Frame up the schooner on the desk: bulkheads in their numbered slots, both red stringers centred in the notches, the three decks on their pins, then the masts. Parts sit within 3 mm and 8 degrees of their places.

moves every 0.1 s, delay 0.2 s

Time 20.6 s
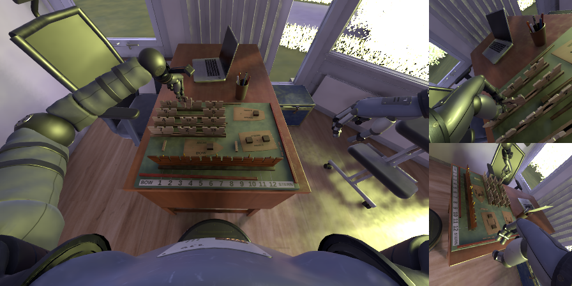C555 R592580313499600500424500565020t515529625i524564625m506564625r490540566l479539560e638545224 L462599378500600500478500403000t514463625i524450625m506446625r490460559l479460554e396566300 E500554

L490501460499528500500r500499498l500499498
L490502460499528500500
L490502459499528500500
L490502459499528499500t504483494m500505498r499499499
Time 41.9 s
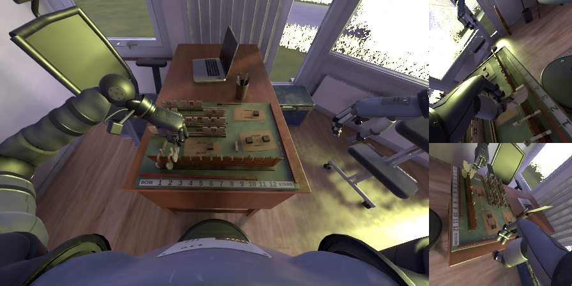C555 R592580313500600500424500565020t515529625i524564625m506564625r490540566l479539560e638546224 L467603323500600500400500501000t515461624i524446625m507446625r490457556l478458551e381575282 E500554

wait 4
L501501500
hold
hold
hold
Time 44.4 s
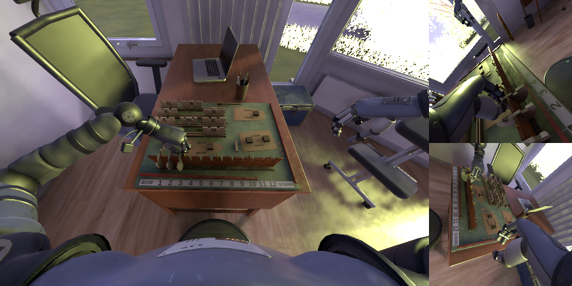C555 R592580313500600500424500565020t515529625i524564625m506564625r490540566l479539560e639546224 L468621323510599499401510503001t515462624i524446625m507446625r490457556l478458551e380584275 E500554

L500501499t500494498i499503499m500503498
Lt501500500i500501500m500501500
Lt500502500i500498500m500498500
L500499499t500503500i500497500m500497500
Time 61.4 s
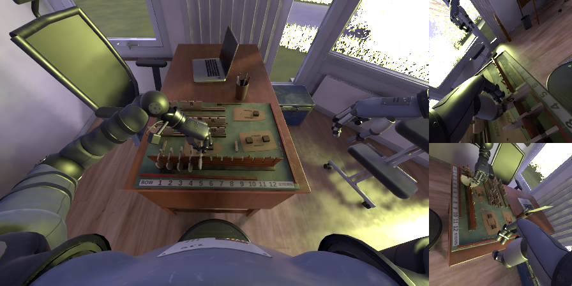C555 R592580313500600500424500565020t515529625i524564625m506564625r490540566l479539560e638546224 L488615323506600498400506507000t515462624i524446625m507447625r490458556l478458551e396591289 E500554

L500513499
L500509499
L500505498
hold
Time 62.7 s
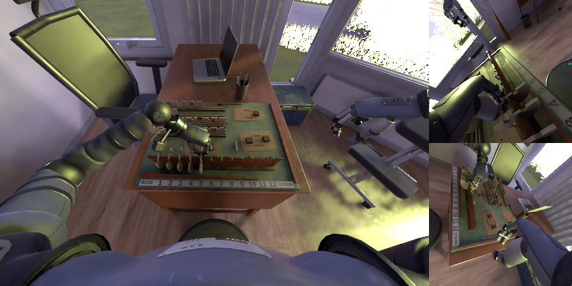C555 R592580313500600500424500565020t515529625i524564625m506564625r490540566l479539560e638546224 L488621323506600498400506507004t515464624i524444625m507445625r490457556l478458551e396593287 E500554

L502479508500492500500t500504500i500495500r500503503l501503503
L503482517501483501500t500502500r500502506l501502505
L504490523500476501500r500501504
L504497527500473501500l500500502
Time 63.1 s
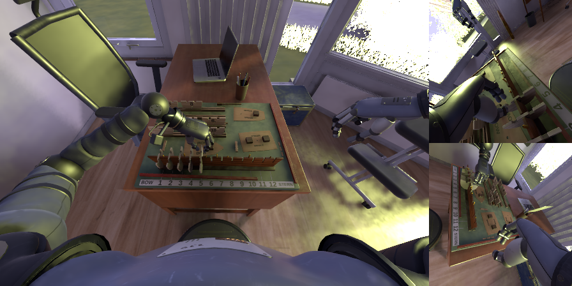C555 R592580313500600500424500565020t515529625i524564625m506564625r490540566l479539560e638546224 L488613327506600499400506494015t515469624i524438625m507438625r490460559l479461554e396590290 E500554

L504500529500472501500r500500502l500499503
L504500529500471501500r500500502
L505501528500471501500r500500502
L505501528500471501500r500500502l500500501
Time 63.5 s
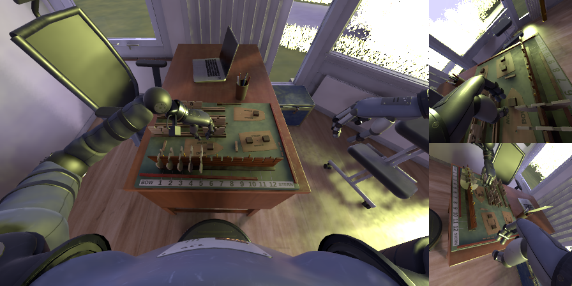C555 R592580313500600500424500565020t515529625i524564625m506564625r490540566l479539560e638546224 L490612341504600501414504449016t515469625i524438625m507438625r490460563l478460558e400590292 E500554

L504500529500471501500r500500502
L504500529500471501500r500500502
L504501529500471501500l501501501
L504501529500472501500
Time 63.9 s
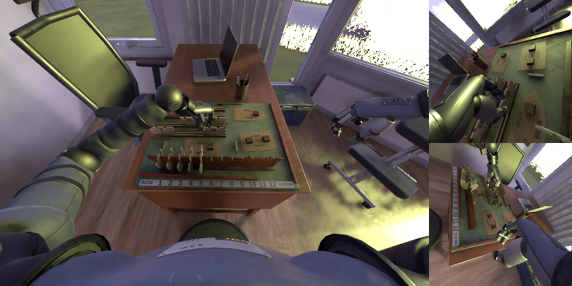C555 R592580313500600500424500565020t515529625i524564625m506564625r490540566l479539560e638546224 L491612353502600501439502421016t515469625i524438625m507438625r490460565l478460559e408591297 E500554

L504500529499472501500
L504501528499472501500
L504502525500474501500
L504505521500478501500e527495511
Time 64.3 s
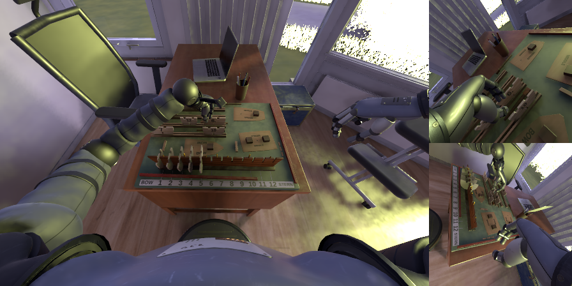C555 R592580313500600500424500565020t515529625i524564625m506564625r490540566l479539560e638546224 L493612366501600500477500403016t515469625i524438625m507438625r490460566l479461559e420591303 E500554

L502510513500486501500e517497506
L500513505500494500500
L500510500
hold
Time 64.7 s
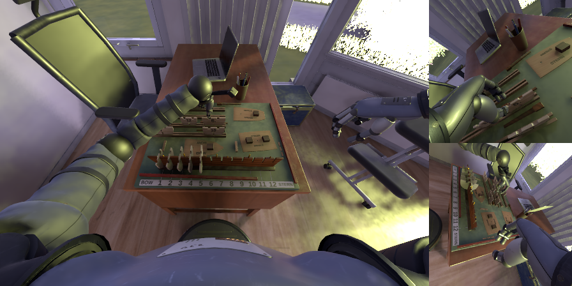C555 R592580313500600500424500565020t515529625i524564625m506564625r490540566l479539560e638546224 L494617372500600499499499400016t515469624i524438625m507438625r490460566l479461559e427590305 E500554

L500500498
hold
hold
hold
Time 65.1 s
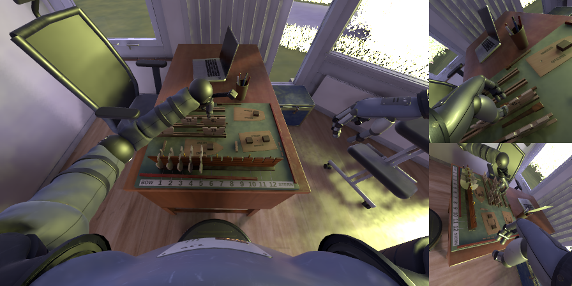C555 R592580313500600500424500565020t515529625i524564625m506564625r490540566l479539560e638546224 L494617372500600500499500400016t515469625i524438625m507438625r490460566l479461559e427591305 E500554

L500506498
L500511498
L499516498
L499517499t500495500i500504500m500505500
L500514499i500505500
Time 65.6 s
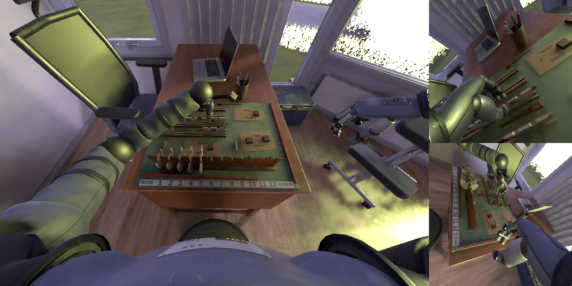C555 R592580313500600500424500565020t515529625i524564625m506564625r490540566l479539560e638546224 L494620372500600500499500400016t515469624i524438625m507438625r490460566l479461559e427593304 E500554

L500509499t500495500i500506500m500506500
Lt500495500i500506500m500506500
Lt500495500i500506500m500506500
Lt500497500i500505500m499505500
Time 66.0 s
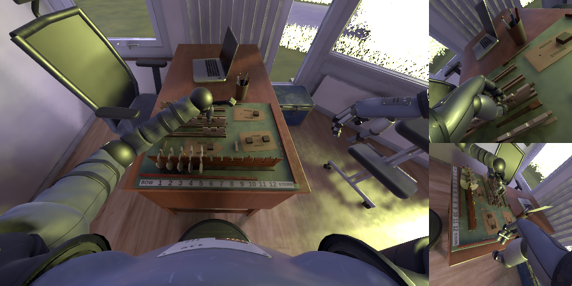C555 R592580313500600500424500565020t515529625i524564625m506564625r490540566l479539560e638546224 L494625372500600500499500400004t515463625i524444626m507444626r490460566l479461559e427594303 E500554

Lt500495498i499502499m499502499
Lt501489496i498504498m499503497r500500497l500500498
L500500498t502485494i498505497m500505496l501500497
L500491498r500500497
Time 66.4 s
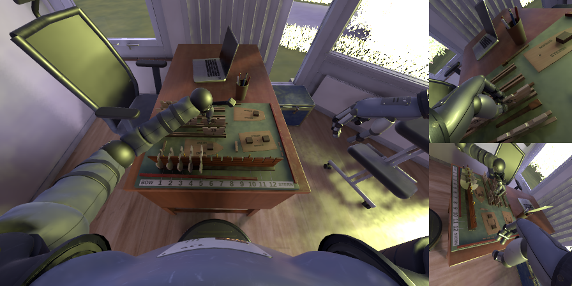C555 R592580313500600500424500565020t515529625i524564625m506564625r490540566l479539560e638546224 L494625372500600500499500400001t515462625i524446626m506446626r490460565l479461559e427594303 E500554

L500478499i499508497m499507497r500500497l501499497
L500460499t501487496r500500497
L500447497500501500500r500500497l500500498e504475515
L501445491500508500500m500507497r500500497l500500498e499474513
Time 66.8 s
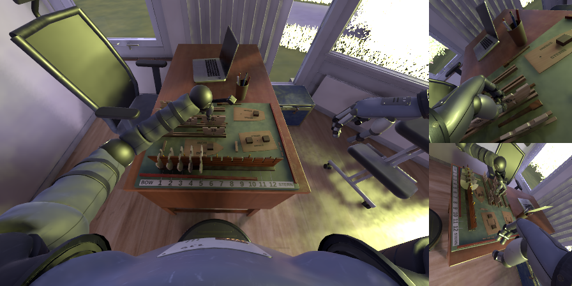C555 R592580313500600500424500565020t515529625i524564625m506564625r490540566l479539560e638546224 L494615372500600500499500400000t515461624i524446626m506446625r490460561l479460555e427591305 E500554

L502453483500515500500e493479508
L501472475500522500500r500499498l500499498
L501490470500526500500
L502499468499528500500
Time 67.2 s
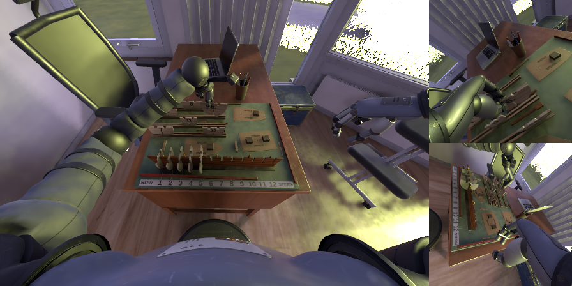C555 R592580313499600500424500565020t515529625i524564625m506564625r490540566l479539560e638546224 L494596366500600500479500402000t515461624i524447626m506446626r490460558l479460553e423583308 E500554

L503500468499528500500r500499498l500499499
L503501468500529500500
L502501468500529500500
L502501469499528500500r499498499
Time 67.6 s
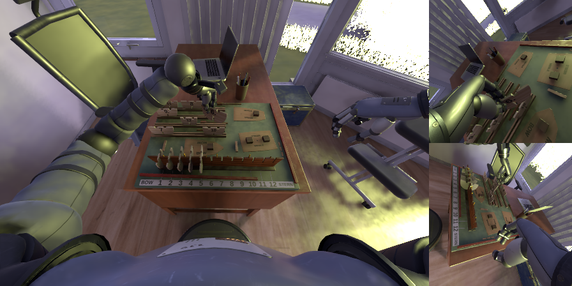C555 R592580313499600500424500565020t515529625i524564625m506564625r490540566l479539560e638546224 L495596352500600500440500420000t515462624i524447626m506446626r490459556l478459551e415585304 E500554

L502501469499528500500
L503501468500528500500
L503500468500528500500
L502500468499528500500
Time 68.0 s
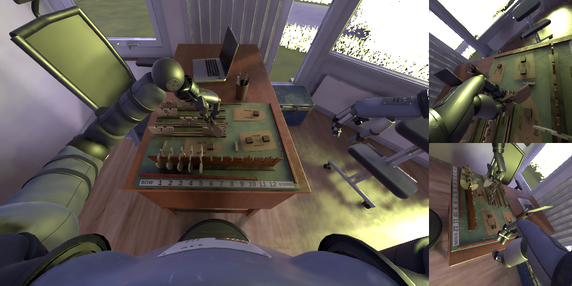C555 R592580313500600500424500565020t515529625i524564625m506564625r490540566l479539560e638546224 L496596341499600500415499447000t515462624i524447626m506446626r490457556l478458551e411586302 E500554

L502502469499528500500
L502507472499525500500
L502511477500520500500
L502514486500512500500
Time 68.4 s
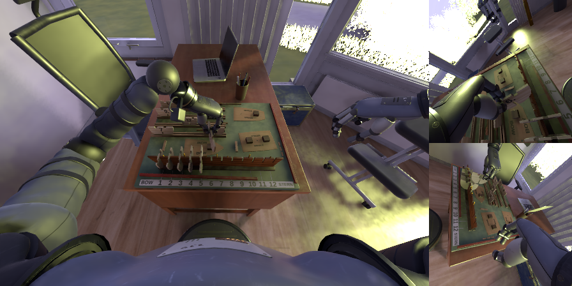C555 R592580313500600500424500565020t515529625i524564625m506564625r490540566l479539560e638546224 L497596327499600500401499486000t515461624i524447626m506446626r490457556l478458551e410587300 E500554

L501515494
L500512498499501500500
L500508499
L500505499
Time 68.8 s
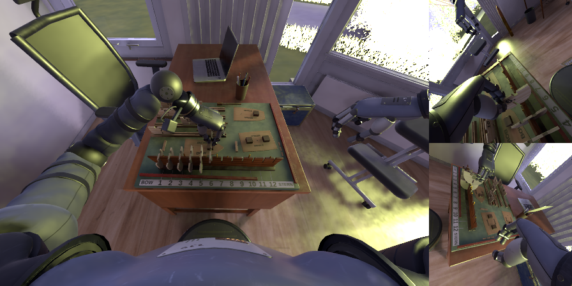C555 R592580313500600500424500565020t515529625i524564625m506564625r490540566l479539560e638546224 L498602323499600500400499501000t515461624i524447626m506446626r490457556l478458551e409590299 E500554

hold
hold
hold
hold
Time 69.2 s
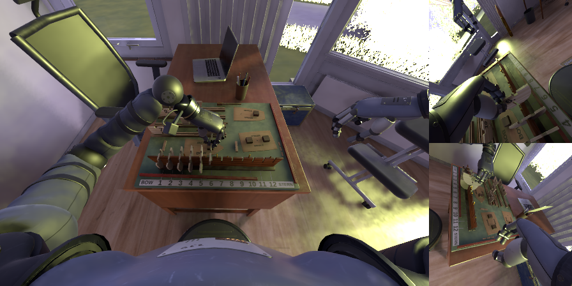C555 R592580313500600500424500565020t515529625i524564625m506564625r490540566l479539560e638546224 L498603323499600499400499502000t515461624i524447626m506446626r490457556l478458551e409591298 E500554

L499502499500498497500
L499505499500497495500
L499511499
L500516499
L501519499
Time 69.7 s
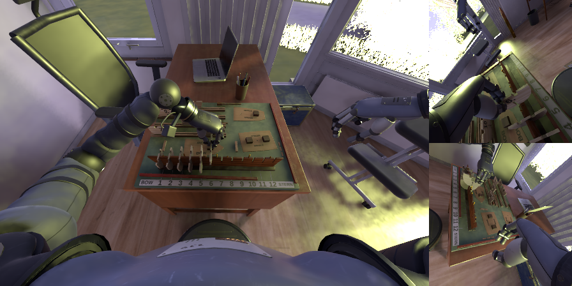C555 R592580313500600500424500565020t515529625i524564625m506564625r490540566l479539560e639546224 L497605323504600499400504499000t515461624i524447626m506446626r490457556l478458551e407593295 E500554

L501520499
L500518499t503487495
L499516498
L499516498
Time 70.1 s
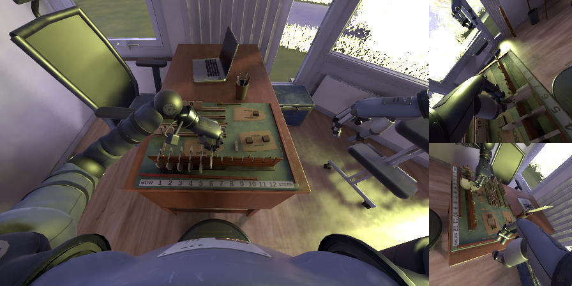C555 R592580313500600500424500565020t515529625i524564625m506564625r490540566l479539560e638546224 L498614323504600499400504499000t515461624i524447626m506446626r490457556l478458551e406597292 E500554

L500517498
L500514499
L500510499
hold
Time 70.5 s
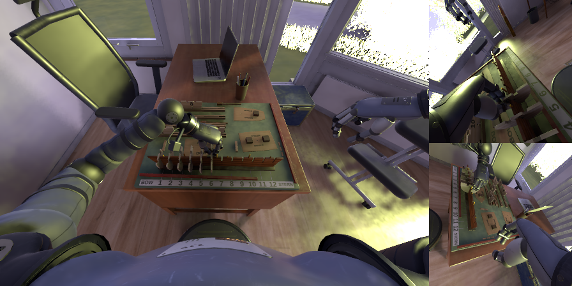C555 R592580313500600500424500565020t515529625i524564625m506564625r490540566l479539560e638546224 L497620323504600499400504499000t516462624i524446626m506446626r490457556l478458551e406599290 E500554

hold
hold
hold
hold
L500501499t501493498i499504498m500504498
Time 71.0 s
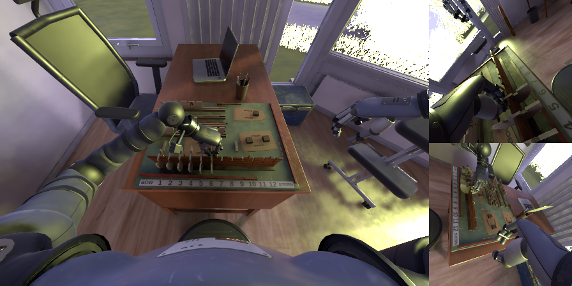C555 R592580313500600500424500565020t515529625i524564625m506564625r490540566l479539560e638546224 L497621323504600499400504499000t516462624i524446626m506446626r490457556l478458551e406600289 E500554

L500502499t499500500i500501500m500501500
Lt500501500i500498500m500498500
L500499499t500502500i500497500m500497500
L500490499t500503500i500496500m500496500
L499480499500498499500t500506500i500493500m500493500r500501502l500501502
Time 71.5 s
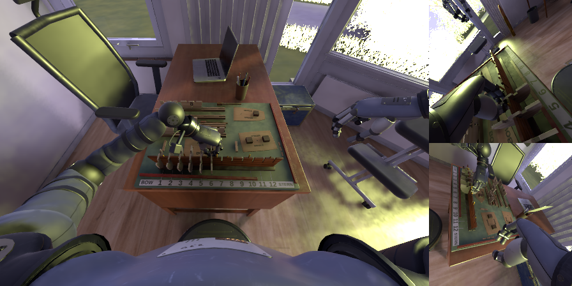C555 R592580313500600500424500565020t515529625i524564625m506564625r490540566l479539560e638546224 L497621323504600499400504499005t515464625i524444626m507444626r490457556l478458551e406600289 E500554

L492473504501493500500t500504500r501503503l500501504
L481472509500487501500i499496500r500501505l500501503
L470481515500480501500r500501503l501501505
L463494519500474500500r500500502
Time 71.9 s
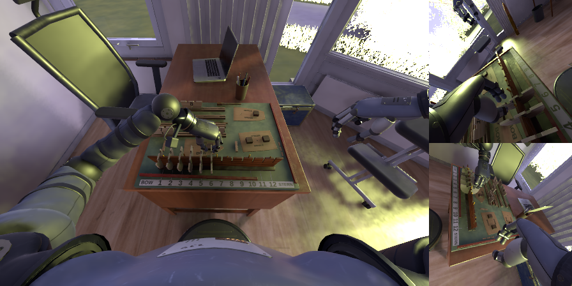C555 R592580313499600500424500565020t515529625i524564625m506564625r490540566l479539560e638546224 L493610325504600500401504489015t515468625i524438626m507438626r490459559l478460554e403595291 E500554

L459500521500472500500r500500502l501501504
L459501521500472501500r500500502l500500502
L460501522500471501500r500500502
L460501522500471501500r500500502l500500501
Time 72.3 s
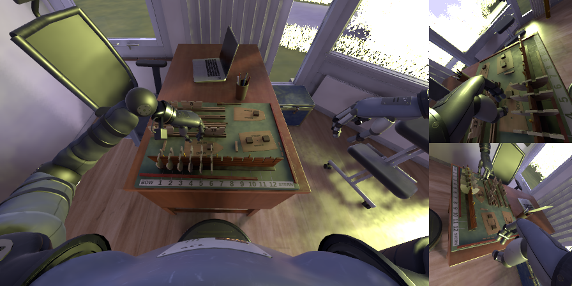C555 R593580313500600500424500565020t515529625i524564625m506564625r490540566l479539560e639546224 L477609334503600501413503451016t515468625i523437626m507437626r490459562l479461559e392593283 E500554

L459501521499472501500r500500502
L459500521499472501500r500500502
L460500522500472501500
L460501522500472501500
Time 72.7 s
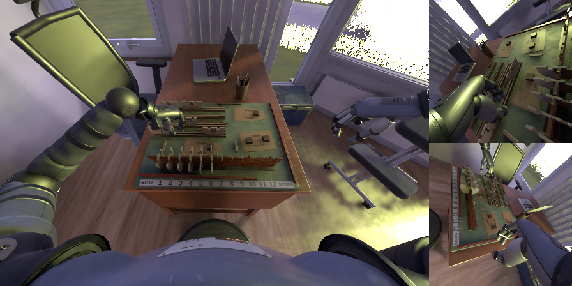C555 R592580313500600500424500565020t515529625i524564625m506564625r490540566l479539560e639546224 L459609344502600500442501419016t515468625i523437626m507437626r490459565l478461560e385590277 E500554

L460501522499471501500
L461502521499472501500
L466508518500476501500
L473516514500481501500
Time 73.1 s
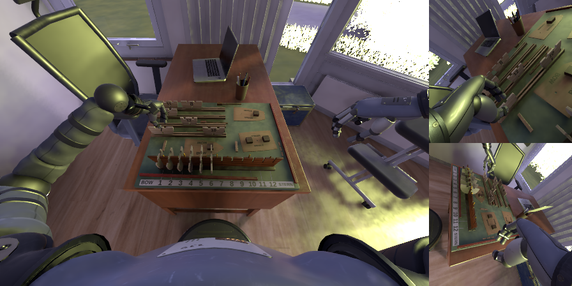C555 R592580313500600500424500565020t515529625i524564625m506564625r490540566l479539560e638546224 L441609354501600500481500402016t515468625i523437626m507437626r490459565l478461560e382589275 E500554

L485518507500489501500
L496516501
L500510499
hold
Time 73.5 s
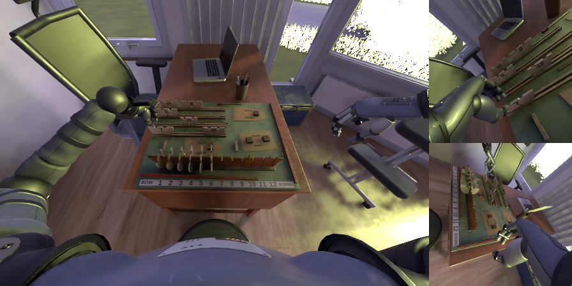C555 R592580313500600500424500565020t515529625i524564625m506564625r490540566l479539560e639546224 L434616358500600499499499400016t515468625i523437626m507437626r490459565l478461560e383590273 E500554

hold
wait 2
L501506499
L501512499
L500516499
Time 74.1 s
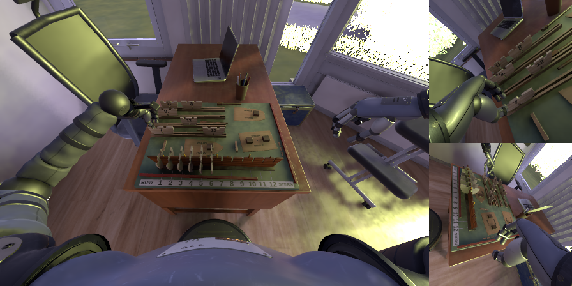C555 R592580313500600500424500565020t515529625i524564625m506564625r490540566l479539560e638546224 L434617358500600500499500400016t515468625i523437626m507437626r490459565l478461560e383591273 E500554

L500516499t500495500i500506500m500505500
L500514499m500506500
L500509499t500495500i500507500m500506500
L500505499t500495500i500507500m500507500
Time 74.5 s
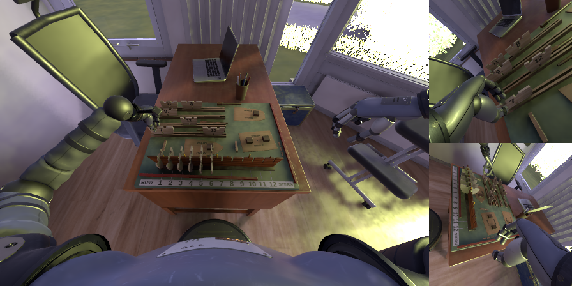C555 R592580313500600500424500565020t515529625i524564625m506564625r490540566l479539560e639546224 L434624358500600500499500400009t515465625i524441626m507441626r490459565l478461560e383593271 E500554

Lt500495500i500507500m500506500
Lt500499499i500503499m500502499
Lt500493498i499504498m499502498l501500499
Lt501487495i499504497m499504497r500500497l501500497
